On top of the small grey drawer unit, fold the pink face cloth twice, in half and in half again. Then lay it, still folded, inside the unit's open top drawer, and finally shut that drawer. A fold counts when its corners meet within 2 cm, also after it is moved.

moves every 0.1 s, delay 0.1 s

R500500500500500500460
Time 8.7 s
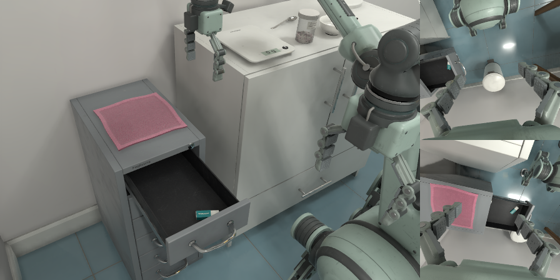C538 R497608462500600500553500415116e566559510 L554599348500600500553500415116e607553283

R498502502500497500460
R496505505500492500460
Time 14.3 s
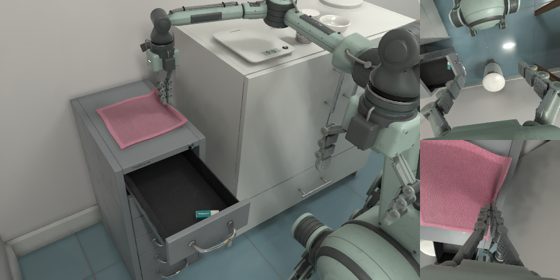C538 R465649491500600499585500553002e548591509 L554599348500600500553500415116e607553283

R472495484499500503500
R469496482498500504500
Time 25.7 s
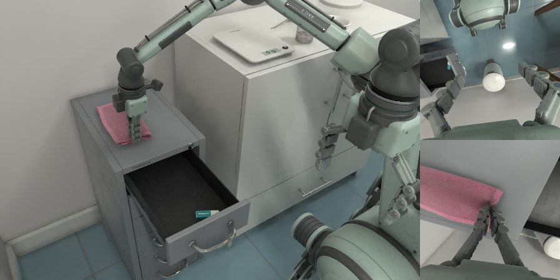C538 R448656453491599513551516415004e525556470 L554599348500600500553500415116e607553283

hold
R499494504497500497500
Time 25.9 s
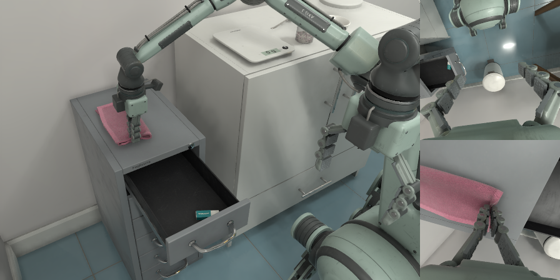C538 R448656454491599513551516415004e525556470 L554599348500600500553500415116e607553283

R497485507493500495500
R494482511492500495500
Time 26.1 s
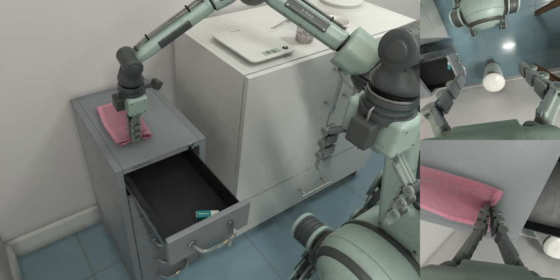C538 R448654455494599510551512415004e526558473 L554599348500600500553500415116e607553283

R491483515494500496500
R487486520496500497500
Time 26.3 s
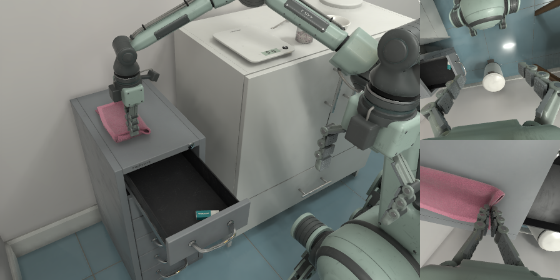C538 R447651457496600505551506414004e526559474 L554599348500600500553500415116e607553283

R485489523
R483492527502500502500
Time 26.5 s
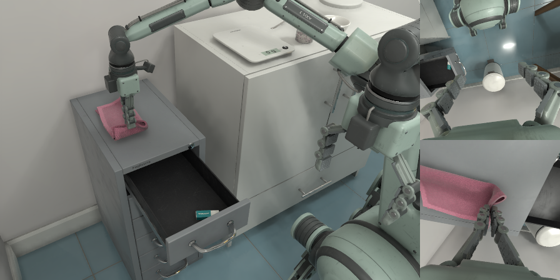C538 R443647462499600501551502414004e524563475 L554599348500600500553500415116e607553283

R481494530506500504500
R479493532509500506500e496501492
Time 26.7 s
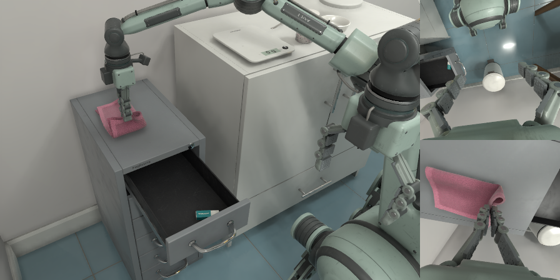C538 R440645469497600504551505414004e523564474 L554599348500600500553500415116e607553283

R478492533511500507500e496500491
R479497533511500507500e496503492
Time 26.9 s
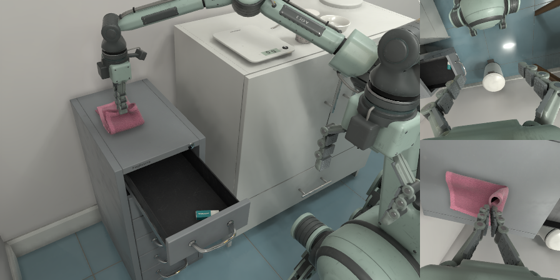C538 R437644474494599509551511415004e523564473 L554599348500600500553500415116e607553283

R480505531509500506500
R484511526507500504500
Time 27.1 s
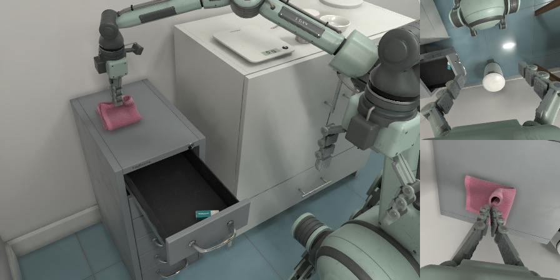C538 R431644484489598519550522416004e521567471 L554599348500600500553500415116e607553283

R488515519504500503500
R491516513
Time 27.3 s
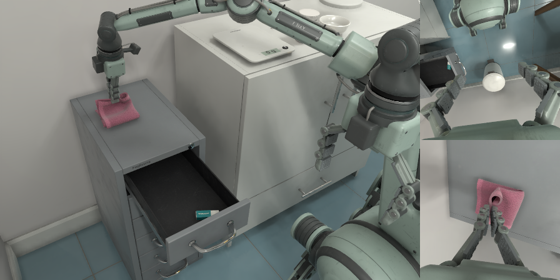C538 R428646489487596523550526417004e519570470 L554599348500600500553500415116e607553283

R494515509
R497509504
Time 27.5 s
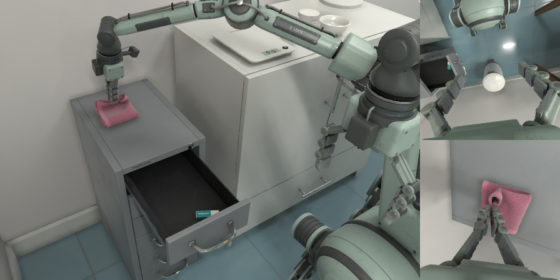C538 R427650492486596523549527417004e518574469 L554599348500600500553500415116e607553283

hold
R500500500
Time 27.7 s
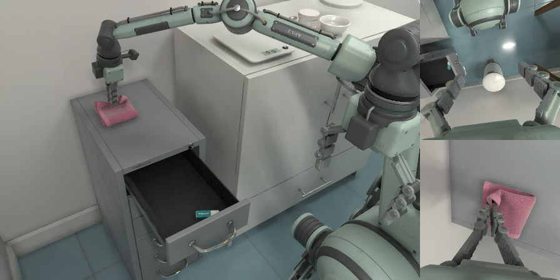C538 R426651492486596523549527417004e518574469 L554599348500600500553500415116e607553283

hold
R500500500500500500512
hold
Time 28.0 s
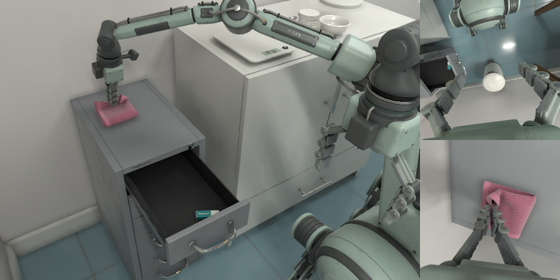C538 R426651492486596523549527417004e518574469 L554599348500600500553500415116e607553283

hold
hold
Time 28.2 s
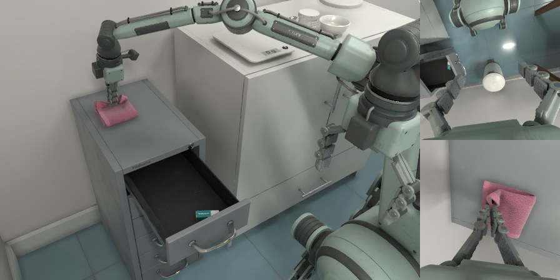C538 R426651492486596523549527417008e518574469 L554599348500600500553500415116e607553283

hold
hold
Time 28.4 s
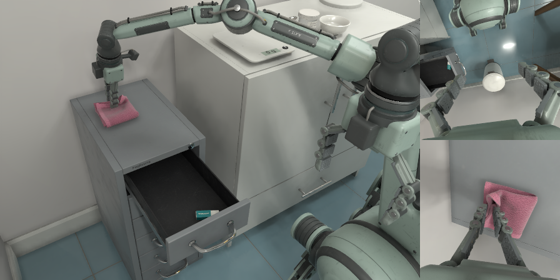C538 R426651492486596523549527417016e518574469 L554599348500600500553500415116e607553283

hold
R500499500
R500497500
R500493500
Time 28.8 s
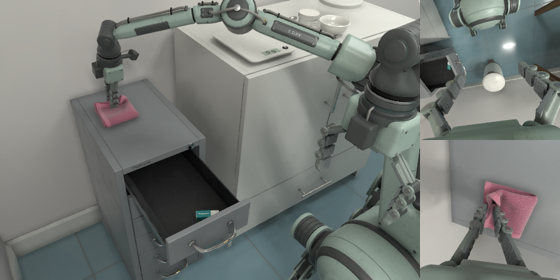C538 R426651492486596523549527417016e518574469 L554599348500600500553500415116e607553283

R499489500
R500485499
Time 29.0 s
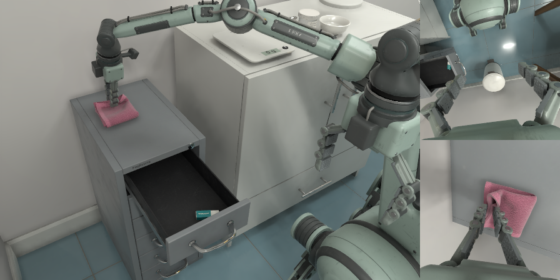C538 R426649492486596523549527417016e518573469 L554599348500600500553500415116e607553283

R501483496
R505482483
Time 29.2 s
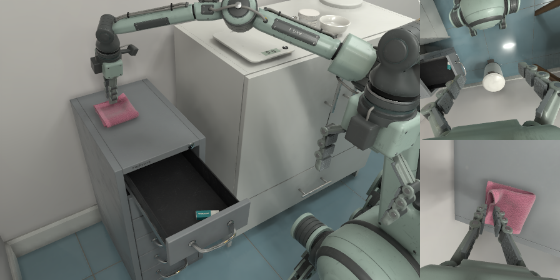C538 R426646492486596523549527417016e519571469 L554599348500600500553500415116e607553283

R509483470499500499500
R511484465
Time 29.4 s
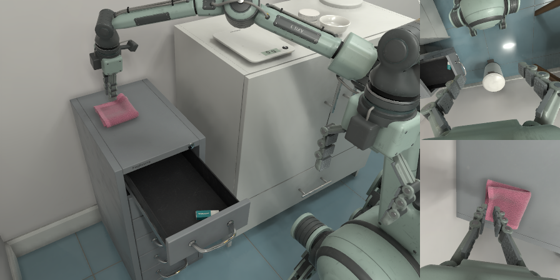C538 R427643489485596523549527417016e519569470 L554599348500600500553500415116e607553283

R511487466499500498500e505481493
R509490472e504485492
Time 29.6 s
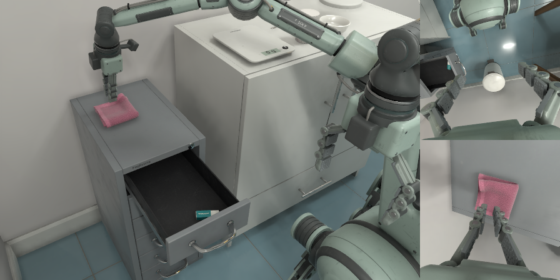C538 R430638479486597522550526417016e522562468 L554599348500600500553500415116e607553283

R506493480499500499500e503490495
R503497490e501495498
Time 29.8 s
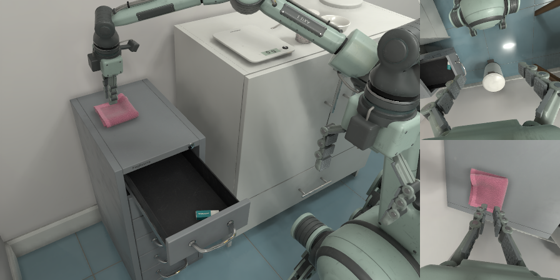C538 R431637474487597522550526417016e522560467 L554599348500600500553500415116e607553283

R501499497
R500500500499500500500
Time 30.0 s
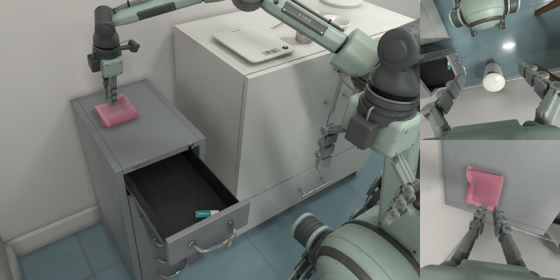C538 R432636472487597521550525417016e522559467 L554599348500600500553500415116e607553283

hold
R499503500500500500522
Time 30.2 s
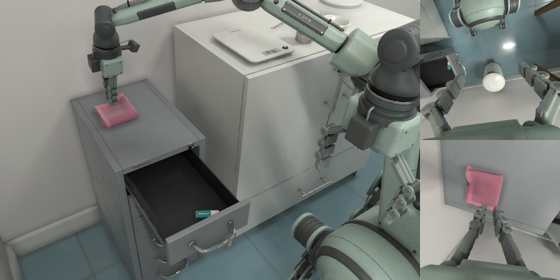C538 R432636472487597521550524417016e522559467 L554599348500600500553500415116e607553283

R497514499
R495527497
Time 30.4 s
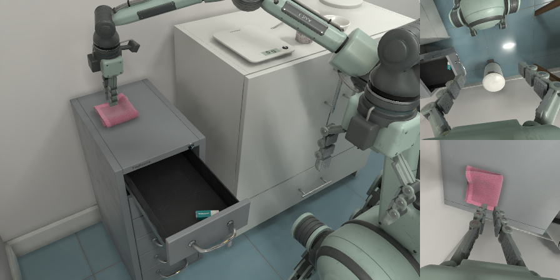C538 R431636472487597521550524417016e522559467 L554599348500600500553500415116e607553283

R494538497
R493540497
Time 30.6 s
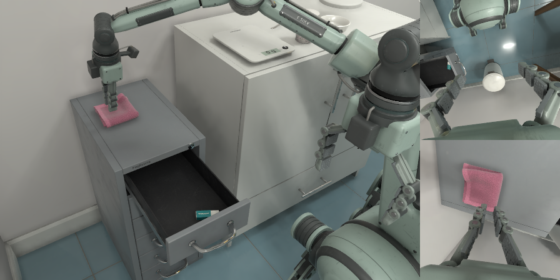C538 R430642471487597521550524417021e520562466 L554599348500600500553500415116e607553283

R495532498
R498520499
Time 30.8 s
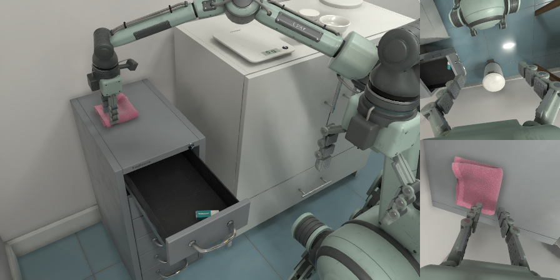C538 R429653470488597521550525417038e517569464 L554599348500600500553500415116e607553283

R500509499
R500505500
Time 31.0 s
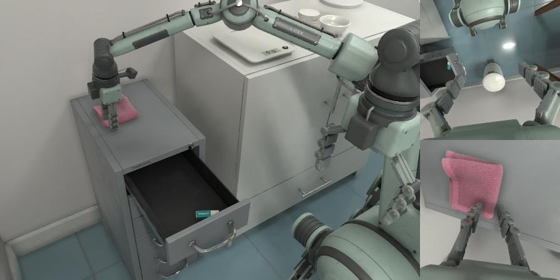C538 R428655470487597521550525417038e517570463 L554599348500600500553500415116e607553283

hold
hold
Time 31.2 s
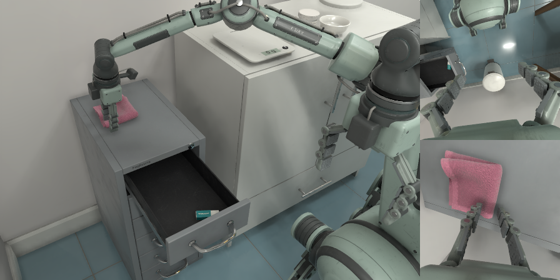C538 R428655470487597521550525417038e517570464 L554599348500600500553500415116e607553283

R499504501499500500462
R499503502
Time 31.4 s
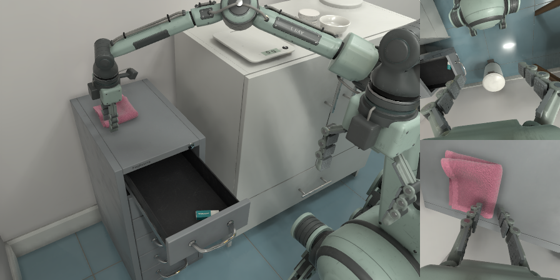C538 R428655470487597521550525417038e517570464 L554599348500600500553500415116e607553283

R498502504
R496502505
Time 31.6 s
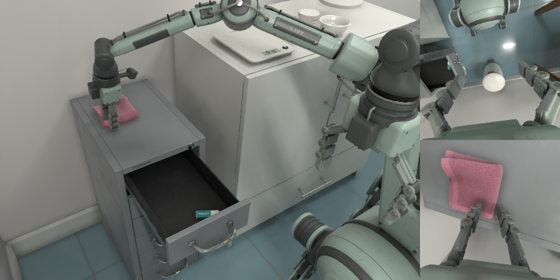C538 R428655470487597520550524417035e517570464 L554599348500600500553500415116e607553283

R496502505
R498503505500500499500
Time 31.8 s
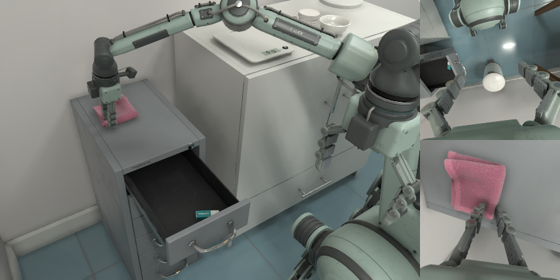C538 R427655472487597521550525417020e517571464 L554599348500600500553500415116e607553283

R499503504
R499503503
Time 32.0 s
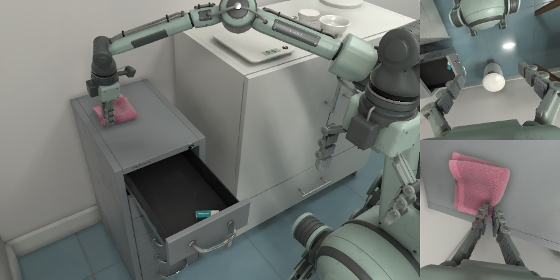C538 R427655473487597521550524417009e516572463 L554599348500600500553500415116e607553283

hold
hold
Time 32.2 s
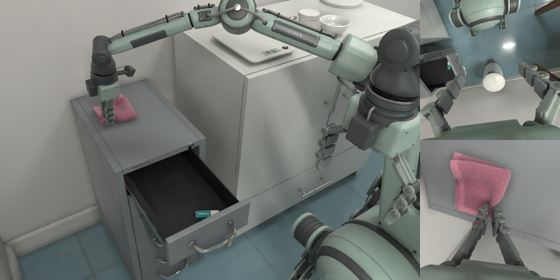C538 R426655473487597520550524417008e516572463 L554599348500600500553500415116e607553283

hold
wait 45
R500493502
